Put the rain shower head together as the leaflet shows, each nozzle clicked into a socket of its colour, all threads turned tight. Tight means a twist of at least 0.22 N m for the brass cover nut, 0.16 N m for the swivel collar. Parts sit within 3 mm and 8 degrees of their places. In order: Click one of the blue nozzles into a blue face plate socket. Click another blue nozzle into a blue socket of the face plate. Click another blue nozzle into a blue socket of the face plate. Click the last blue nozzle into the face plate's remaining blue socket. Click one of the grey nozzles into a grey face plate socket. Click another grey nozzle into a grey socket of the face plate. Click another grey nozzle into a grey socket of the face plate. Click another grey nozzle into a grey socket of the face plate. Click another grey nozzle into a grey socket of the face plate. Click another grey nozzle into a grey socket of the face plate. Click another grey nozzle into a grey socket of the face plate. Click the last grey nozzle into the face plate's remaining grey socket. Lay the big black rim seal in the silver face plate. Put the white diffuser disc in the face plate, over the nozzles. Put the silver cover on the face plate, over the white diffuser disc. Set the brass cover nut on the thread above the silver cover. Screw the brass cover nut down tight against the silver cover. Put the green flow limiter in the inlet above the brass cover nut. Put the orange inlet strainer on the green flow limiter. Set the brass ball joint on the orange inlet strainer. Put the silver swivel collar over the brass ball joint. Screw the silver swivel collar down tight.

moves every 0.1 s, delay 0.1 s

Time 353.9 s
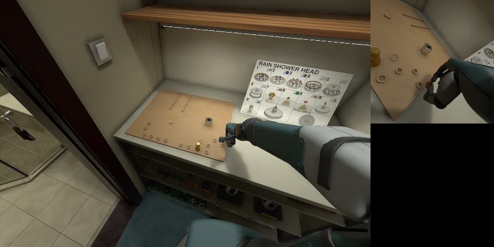C547 R554637348500600500507500600005t518532606i518560608m506544566e551536247

R557493489499515499500
R557493489500515499500
R558493489500515499500
R558493488500515499500
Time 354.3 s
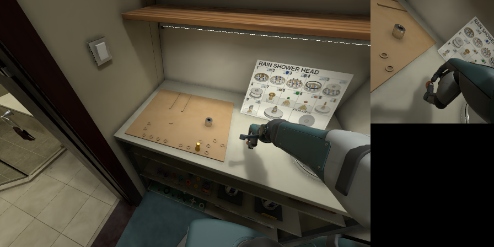C547 R576634344500600500529500596005t518532606i518560608m506544566e550536243

R557493488500515499500
R557492488500515499500
R557493487500514499500
R557493487500514499500
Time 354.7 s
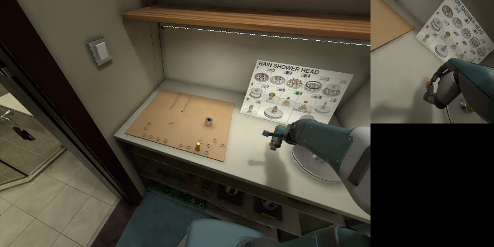C547 R599631340500600500549500587005t518532606i518560608m506544566e551536244

R557493487499513499500
R557493487499513499500
R557493487500512499500
R557493487500512499500
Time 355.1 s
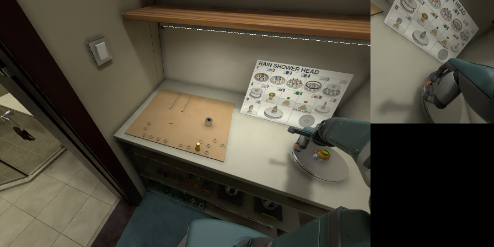C547 R625628334500600500566500575005t518532606i518560608m506544566e556537251

R553493488500510499500
R548494489500509499500
R538497490500507499500
R524502493500504500500
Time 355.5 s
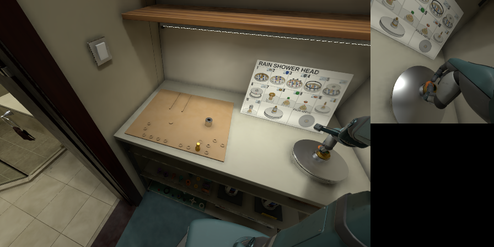C547 R643626331500600500575500566005t518532606i518560608m506544566e562537255

R512504496
R506502498500501499500
Rt499501498m500501499
R500500499
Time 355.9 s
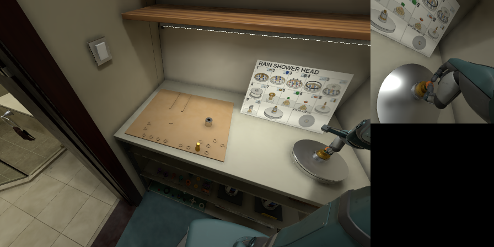C547 R647627330500600500577500564005t518532606i518560608m506544566e565538257

hold
Rt500502500i500497500
Ri500498500
Rt500503502i500497502m500499509
Rt500504501i500497501
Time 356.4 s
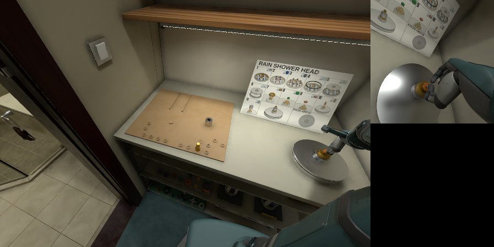C547 R647627330500600500577500564001t517534605i519555607m506545565e565538257

Rt500504501i500496501
Rt500504500
Rt500504500
Rt500504500
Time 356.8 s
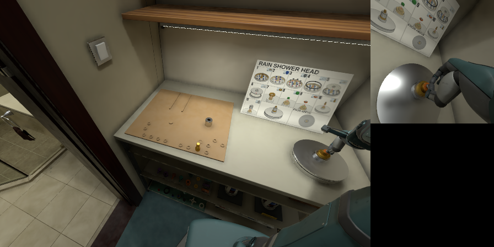C547 R647627330500600500577500564000t517540607i519552609m506543574e565538257

Rt500502500i500499499
Rt501501499i501497498m500500499
Rm500500498
Rt500496499i500503499m500500499
Rt499489500i498513500m500500501
Rt499486501i497518500
Rt500487501i498515500
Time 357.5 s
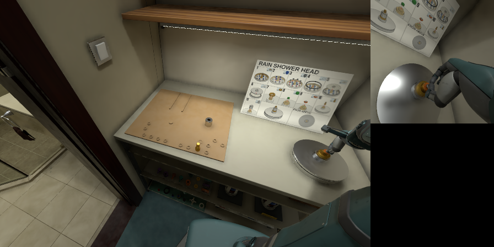C547 R647627330500600500577500564003t517533606i518559608m506543573e565538257

hold
hold
Rt500499499
R500498500
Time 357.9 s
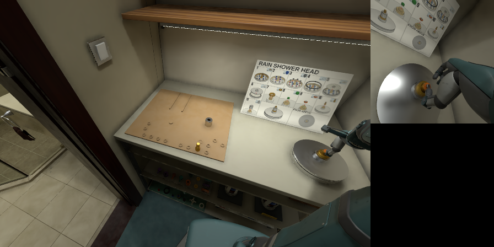C547 R647627330500600500577500564019t517523607i517571608m506543574e565538257

R501492499
R502486497500501500500
R504487495500502500500
R505490493500502500500
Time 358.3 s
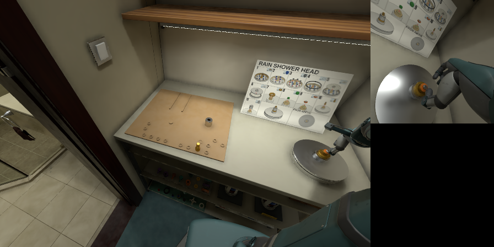C547 R648622328500600500578500563019t517524606i517571608m506543574e564538256

R504495495
hold
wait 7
Ri500500501
Rt500497506i499504507
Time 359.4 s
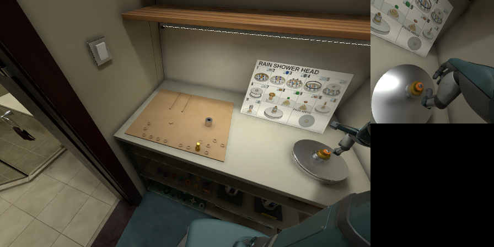C547 R649621327500600500579500562019t517524606i517571608m506543574e564538255

Rt501488514i498515515
Rt500475517i498527515
Rt499471511i500526508
Rt499478504i501515502
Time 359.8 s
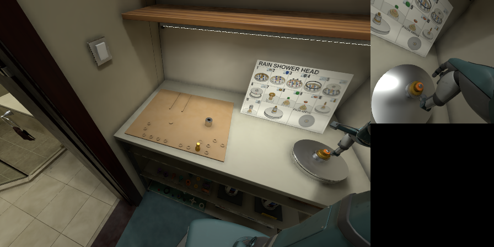C547 R649621327500600500579500562056t517500624i515598625m506543574e564538255

Rt498489500i501508499
Rt498495499
hold
R499498500t499508501i499494502
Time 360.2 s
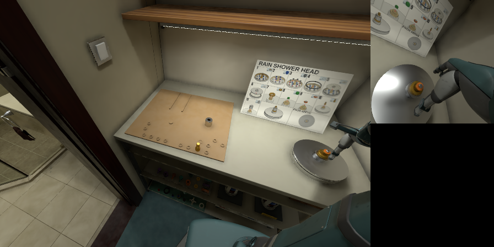C547 R649621327500600500579500562071t515489623i516605624m506543574e564538255

R497493501t500511501i500489502
R490489503500498500500t500514501i500488501
R473493508500494500500t500511500i500489500
R457499512500491500500t500511500i500490500
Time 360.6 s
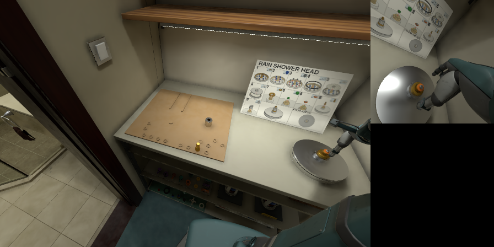C547 R646618328500600500577500564052t515501625i515593626m506543574e562537254

R449501514500490500500t500512500i500489500
R447502516500489501500t500512500i500489500
R446503516500488501500t500510500i500490500
R445503517500487501500t500509500i500489500
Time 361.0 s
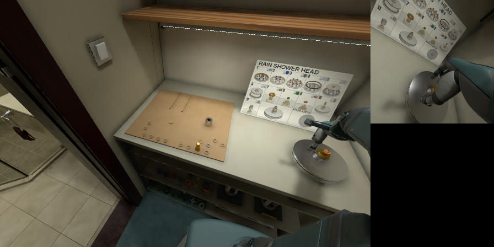C547 R625619334500600500566500575031t515515625i515580626m506543574e554536248

R444503516500487501500t500507500i500494500
R444503515500486501500t500502500i500495500
R443503514500486501500i500497499
R442503513500486501500t501506498i501491498m500500499
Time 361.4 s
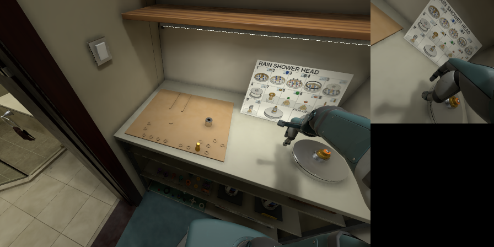C547 R602620339501600500550500587020t515522625i515571626m506543574e549536242

R442503512500485501500t500502500i500499500m500500501
R442503510500485501500m500500501
R441503508501485501500i499504501
R441503507501485501500t500499500
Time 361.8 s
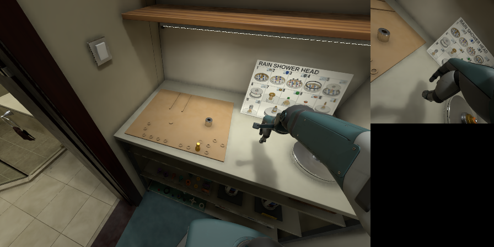C547 R579621343501600500530500595017t515524625i516569625m506543574e548537237

R441502505500484501500
R440503503500484501500
R440503502500484501500
R440503501500484501500
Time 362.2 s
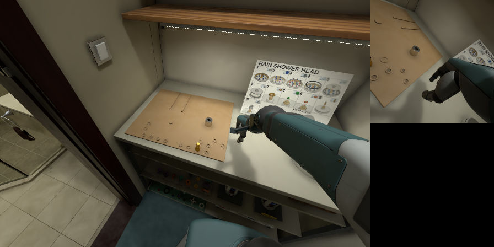C547 R555622345501600500507500600019t515523624i515570626m506543575e550537234

R440503501500484501500
R441503501500485501500
R445502501500486501500
R453502500500488501500
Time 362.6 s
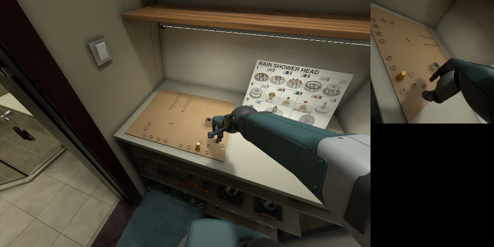C547 R532624345501600500484500599019t515523624i515570626m506543575e552537236

R467505499500492501500
R480506500500496501500
R490504500
hold
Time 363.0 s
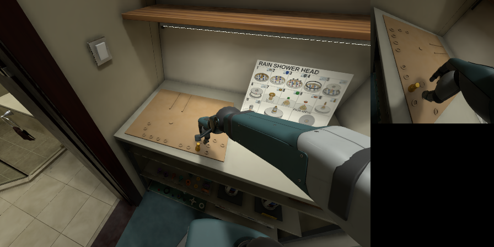C547 R520626345500600500474500597019t515523624i515570626m506543575e552536240

hold
hold
hold
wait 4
R495504498500498500500
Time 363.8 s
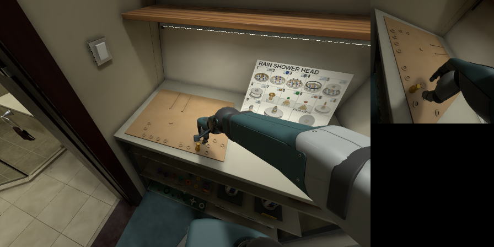C547 R520626345500600500474500597019t515523624i515570626m506543575e552536241

R490510497500497500500
R490516498500497500500
R493519498500498500500
R497518498
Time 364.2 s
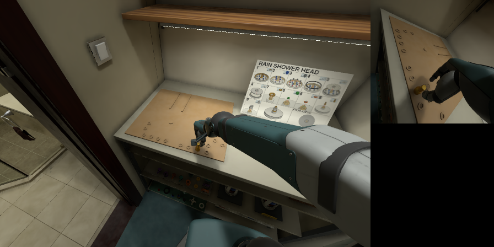C547 R516632344500600500470500595019t515523624i515570626m506543575e551536244

R499514499
R500508500
hold
hold
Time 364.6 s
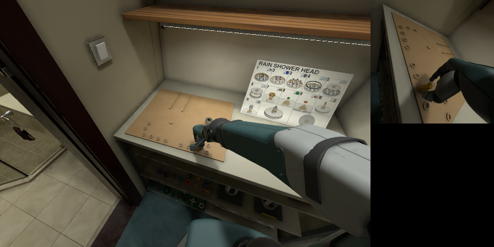C547 R516636344500600500470500595019t515523624i515570626m506543575e551536246

Rt500505500i500494500
hold
Rt500505500i500494500
Rt500504500i501494500
Rt500504500i501494500
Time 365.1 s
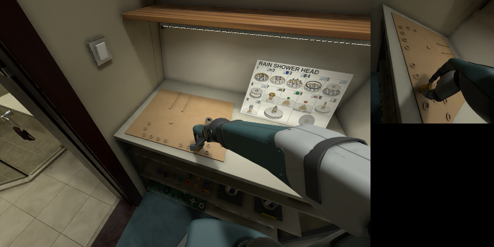C547 R516636344500600500470500595011t515528624i515564626m506543575e551536246

Rt500504500i501493500
Rt499504500i500494500
Rt500501500i500498499
Rt501505498i501494497m500500499
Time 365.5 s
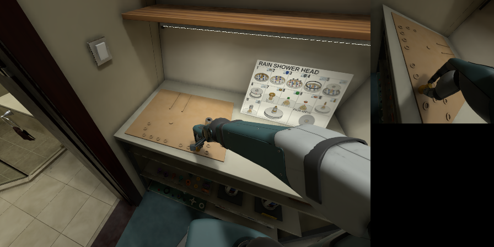C547 R516635344500600500470500595005t515531625i516559626m506543575e551536246

Rt501510497i502490496m500500497
Rt501512496i502488496
Rm500500497
Rm500500497
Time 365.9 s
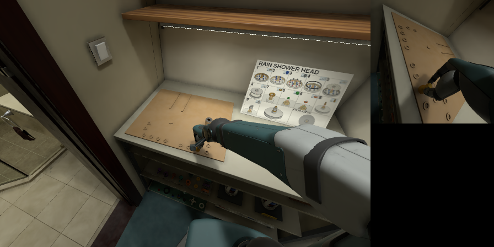C547 R516636344500600500470500595003t515532624i516557625m507544572e551536246

Rm500500497
Rm500500497
R500499500
R500493500m500500497
R501488500
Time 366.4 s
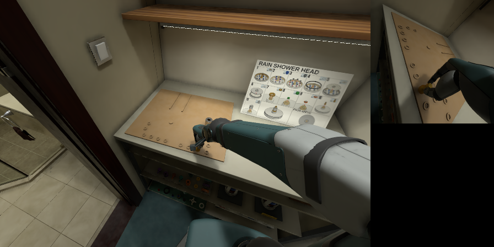C547 R516636344500600500470500595003t515532624i516558625m507544568e551536246

R507488499500501500500m500500497
R515491498500504500500
R530493497500508500500m500501497
R544495495500512500500
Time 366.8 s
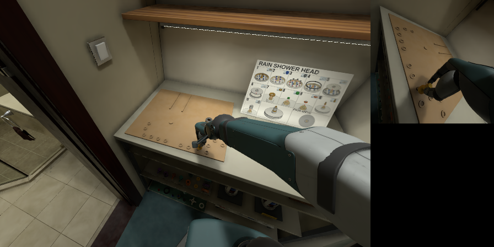C547 R519631343500600500473500596003t515532624i516558625m507544565e552536242

R552494494500514500500
R556493494500515499500
R557493494500516499500
R558494494500516499500
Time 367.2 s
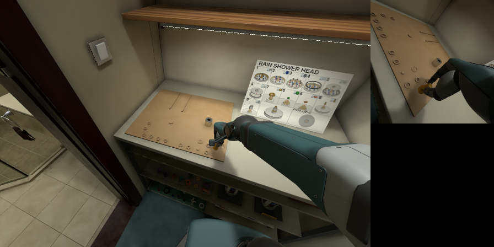C547 R539628341500600500492500600004t515532624i516558625m507545563e552537234

R558493494499516499500
R558492494499517499500
R559492494500517499500
R559492493500517499500
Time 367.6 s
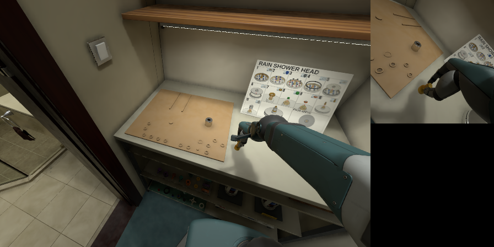C547 R565625339499600500519500598004t515532624i516558625m507545563e548538230

R559491493500516499500
R559491493500516499500
R559491493500515499500
R559491492500515499500
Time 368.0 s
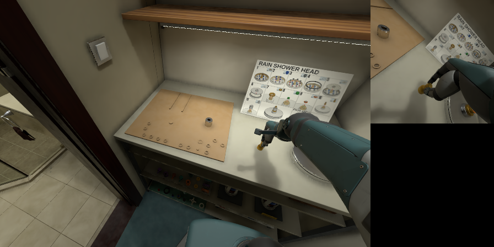C547 R585622337499600500539500592004t515532624i516558625m507545563e546537233

R559491492500514499500
R558491492500513499500
R558491492500513499500
R558491492500512499500
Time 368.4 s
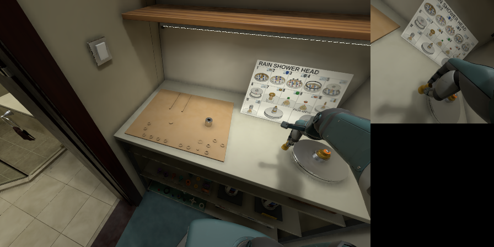C547 R609618334500600500558500582004t515532624i516558625m507545563e547536240

R558491492500511499500
R557491492500511499500
R552492492500510499500
R545494493500508499500t502511497
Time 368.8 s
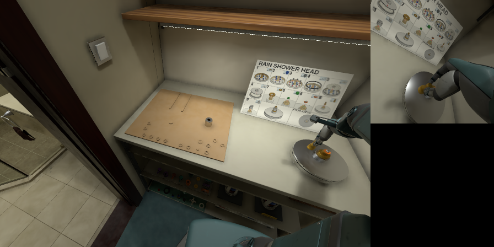C547 R635614331500600500572500569004t515532624i516558625m507545563e557537250

R532498495500505499500
R519502496
R509502497500501500500
hold
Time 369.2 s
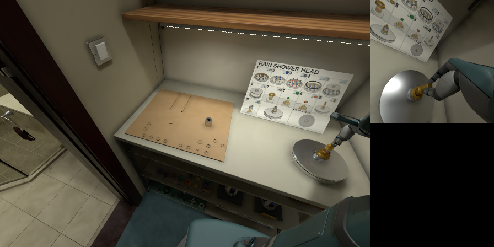C547 R646613330500600500576500565004t516532624i516558625m507545563e561537253

R501500499500500500500
hold
hold
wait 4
R500504501
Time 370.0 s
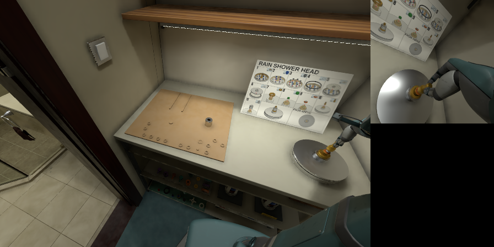C547 R646614330500600500577500564004t516532624i516558625m507545563e561537254

R501508501
R501509501
R500508500
hold
